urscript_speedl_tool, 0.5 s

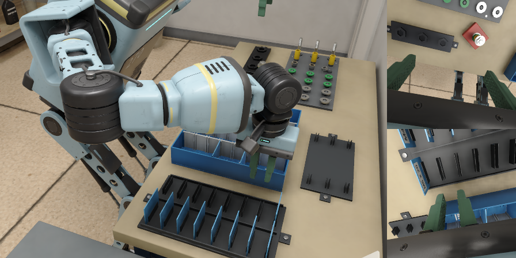R 143 539 563, -1 100 1, -94 -1 35, 20. L 228 387 1161, -1 100 0, -34 0 -94, 110. Base. Camera 631, 0 60 80, 100 0 0

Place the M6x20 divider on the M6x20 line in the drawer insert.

speedl(in_tool([0.062, -0.087, 0.023, 0.00, 0.00, 0.00]), a=5) # right
rq_move(209) # right
speedl(in_tool([0.000, 0.000, 0.000, 0.00, 0.00, 0.00]), a=5) # left
rq_move(0) # left
set_base([0.000, 0.000, 0.000])
